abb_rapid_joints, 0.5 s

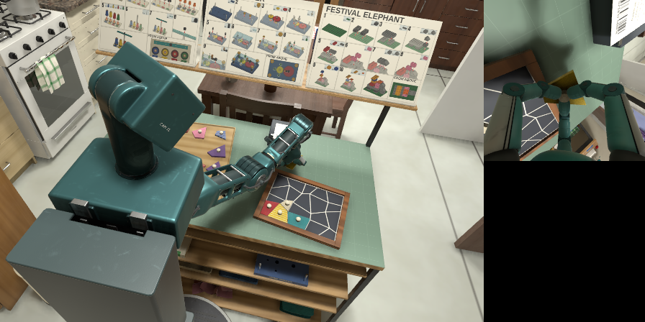R joints 31 59 48 15 -114 25, 635 -305 78, 43 -27 -86, 47 -74 47, 11, tips 0 -14 135, 12 7 135, -12 7 135. Torso joints 593. Base. Camera -291 -212 965, 70 9 -71, 20 -98 8
MoveAbsJ [31.1,59.4,48.3,15.5,-113.9,25.0], vmax, fine, tool0;
g_MoveTo 11.1;
Set_thumb [0.0,-14.0,134.9];
Set_index [12.1,7.0,135.2];
Set_middle [-11.7,6.8,135.4];
Set_torso [593.3];
Set_base [0.0,0.0,0.0];

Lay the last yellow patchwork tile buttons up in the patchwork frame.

MoveAbsJ [47.1,59.1,47.9,34.6,-113.5,61.9], vmax, fine, tool0;
g_MoveTo 0.0;
Set_thumb [0.0,-3.1,127.9];
Set_index [-4.9,-3.0,121.1];
Set_middle [6.2,-3.2,120.4];
Set_base [-0.1,0.0,0.0];
